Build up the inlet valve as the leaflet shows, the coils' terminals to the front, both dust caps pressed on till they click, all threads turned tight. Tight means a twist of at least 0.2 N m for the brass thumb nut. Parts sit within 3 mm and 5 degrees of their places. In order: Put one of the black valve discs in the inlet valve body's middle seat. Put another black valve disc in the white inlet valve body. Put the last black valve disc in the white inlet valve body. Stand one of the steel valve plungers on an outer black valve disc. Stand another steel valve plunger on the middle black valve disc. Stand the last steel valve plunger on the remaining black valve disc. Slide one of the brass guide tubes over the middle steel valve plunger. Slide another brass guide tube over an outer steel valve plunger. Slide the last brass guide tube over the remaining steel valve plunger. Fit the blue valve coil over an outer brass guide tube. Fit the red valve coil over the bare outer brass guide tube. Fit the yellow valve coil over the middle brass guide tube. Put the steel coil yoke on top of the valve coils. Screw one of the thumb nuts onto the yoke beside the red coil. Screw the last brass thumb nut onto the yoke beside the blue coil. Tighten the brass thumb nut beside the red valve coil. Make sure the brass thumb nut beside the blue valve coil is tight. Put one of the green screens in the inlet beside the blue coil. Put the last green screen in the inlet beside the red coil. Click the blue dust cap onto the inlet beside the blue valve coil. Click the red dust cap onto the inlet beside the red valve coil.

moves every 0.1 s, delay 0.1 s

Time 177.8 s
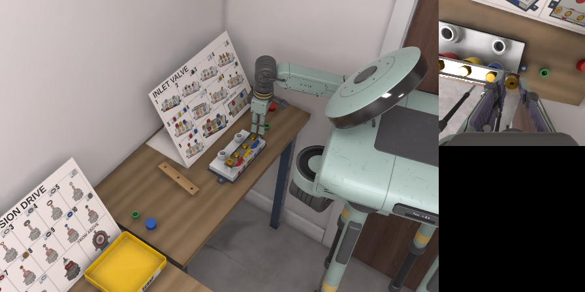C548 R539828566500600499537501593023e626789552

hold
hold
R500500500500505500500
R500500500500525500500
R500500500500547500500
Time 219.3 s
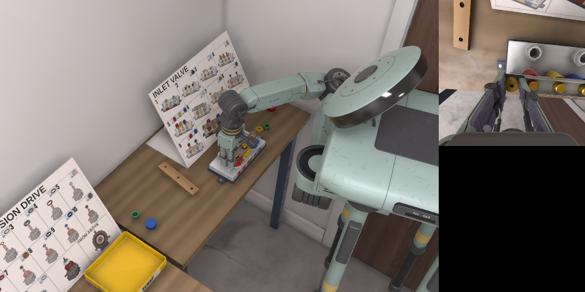C548 R513831530500600500550500587022e595783566

hold
R499500499500500500500
R499499499500509500500
R499499499500525500500
R499499499500538500500
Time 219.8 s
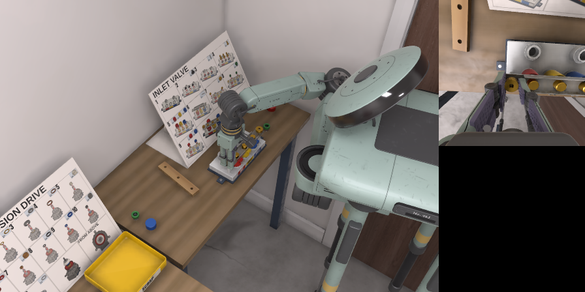C548 R513831530500600500557500582022e595782566

R499499499500542500500
R499499500500537500500e505479492
R499499500500527500500
R499499500500519500500
R499499500500516501500
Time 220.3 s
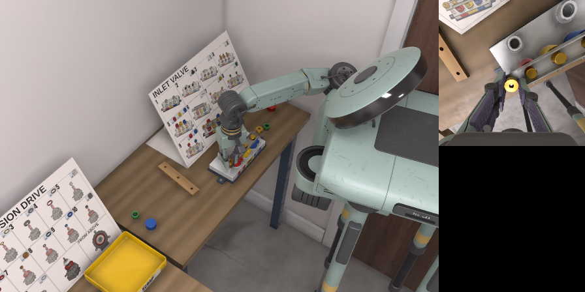C548 R513831529501600500592500539022e597774563

R499498500500515501500
R499498500501515500500
R499498500501521500500e500493498
R499498501500532500500e499501501
R499498501500534500500
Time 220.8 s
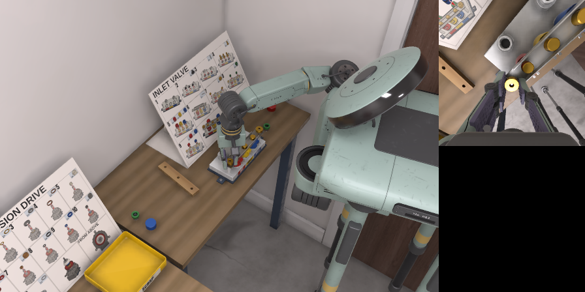C548 R513831529500600500600500509022e597771561

R500498501500526500500
R500498501501518500500e500493497
R500498501501516500500e500502501
R500498501500516500500e499509504
R500498501500516500500
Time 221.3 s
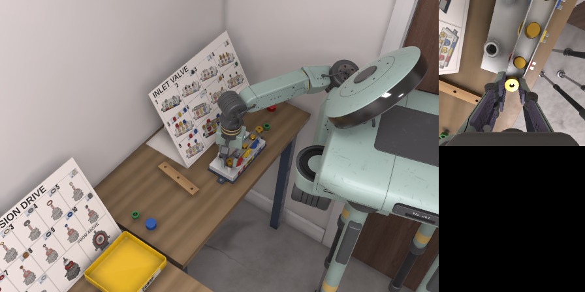C548 R513831529500600500596500470022e597770561

R500498501500512500500
hold
hold
R500498501501502500510
R500498501501502500505
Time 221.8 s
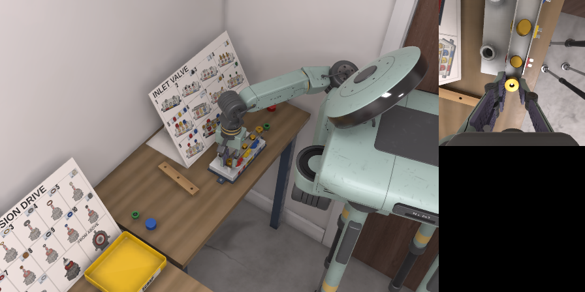C548 R513831529500600500591500459022e597771562

hold
hold
hold
hold
hold
hold
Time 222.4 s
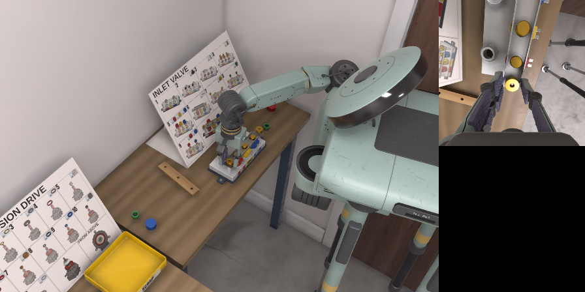C548 R513831530500600500591500458030e597770562

hold
R500497500
R500494500
R500493500
R500493500500496500503
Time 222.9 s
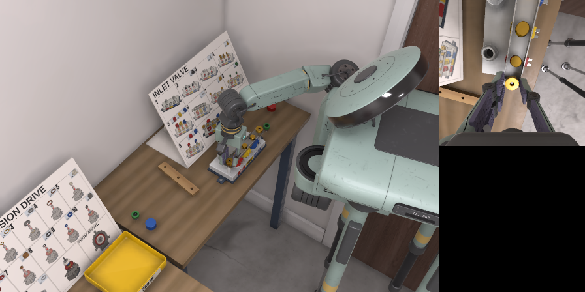C548 R513829529500600500591500458027e597770561

R500496500500479500500
R500499500500461500500
R500501500500451500500
R500501500500449500500
R500500500500449499500e495515506
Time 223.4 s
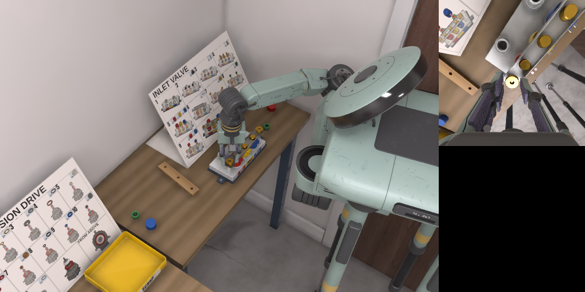C548 R513828529500600500599500511030e596777564

R500500500500448499500e497507503
R500500500500448500500e501500500
R500501500500451500500e501500500
R500502500500469500500
R500504500500488500500
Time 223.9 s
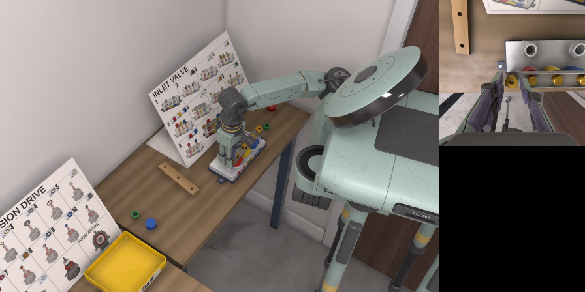C548 R513828530500600500553500585030e595782566

R500506500
R500506500
hold
hold
R500501500
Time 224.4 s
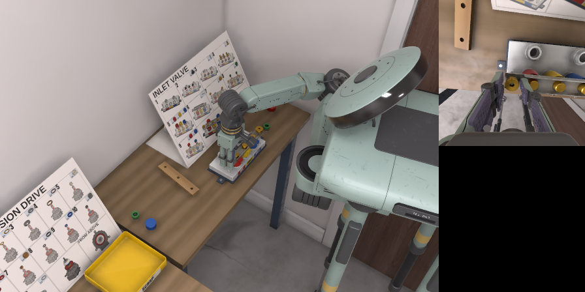C548 R513830529500600500550500587030e595783566

hold
R500500500
hold
R500500500500500500470
hold
R500500500
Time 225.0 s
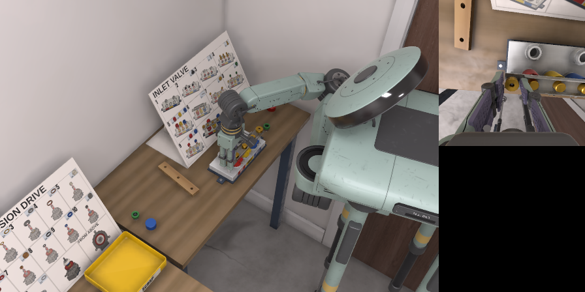C548 R513830529500600500550500587027e595783566

hold
hold
hold
R500500500500502500500
R500500500500515500500
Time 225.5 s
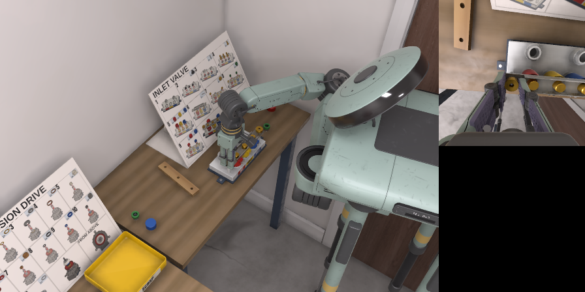C548 R513831530500600500550500586022e595783566

R500500500500531500500e504482494
R500500499500539500500
R500500499500539500500
R500500499500531500500
R500500500500486500500
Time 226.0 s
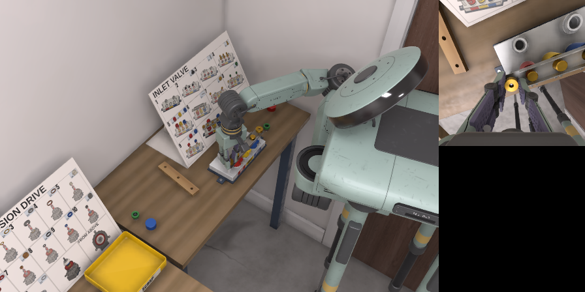C548 R513831530500600500587500549022e596776564

R499500501
hold
hold
hold
R499500501500499500510
R499500501500499500505
